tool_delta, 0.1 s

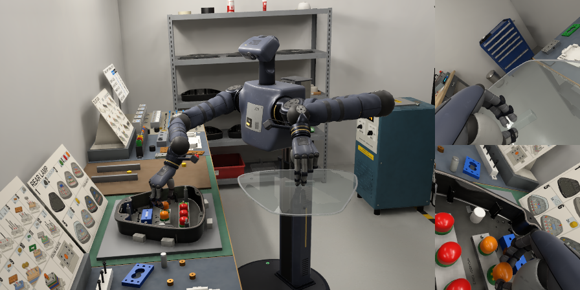R -224 667 1483, 0 100 0, -71 0 -71, 23, tips 15 26 124, 24 65 125, 6 65 125, -10 43 56, -22 41 51. L 231 501 1244, 0 98 -19, 2 19 98, 7, tips 15 -36 124, 24 -57 125, 6 -58 126, -10 -43 56, -22 -42 51. Base. Camera 734, -1 29 96, 100 4 0

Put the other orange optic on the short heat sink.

R499499506500500500485t502517495i499491497m500492497r500500500l500500500 L500501498500500500493t503481493i497511495m499509496r500500500l501501501 B500500500
